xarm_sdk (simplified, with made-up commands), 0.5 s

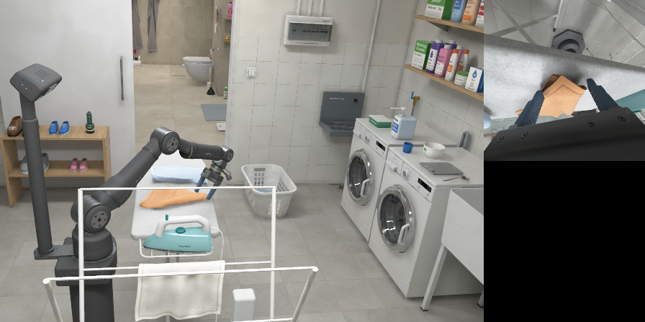R 488 380 901, -48 -31 -82, 54 -84 0, 85. Camera 296 -1569 1928, 17 90 -39, 98 -16 7
arm.set_servo_cartesian([488.1, 379.8, 901.0, 179.8, 34.9, 32.9])
arm.set_gripper_position(658)

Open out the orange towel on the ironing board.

arm.set_servo_cartesian([488.1, 379.8, 901.3, 179.8, 34.9, 32.8])
arm.set_gripper_position(287)
